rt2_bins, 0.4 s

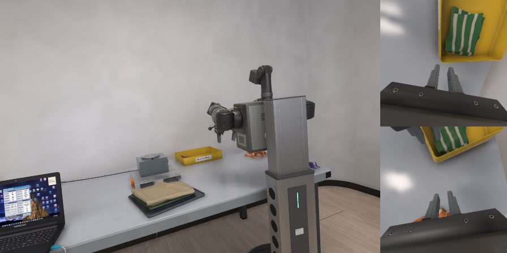R 710 -31 161, 18 22 -96, 98 -3 17, 20. L 715 100 161, 17 -1 -99, 98 -4 17, 20. Base. Camera -1130 685 545, 98 -18 -12, -19 -98 -11

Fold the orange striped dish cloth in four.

0 128 128 128 128 128 128 207 128 128 128 128 128 128 208 115 129 93
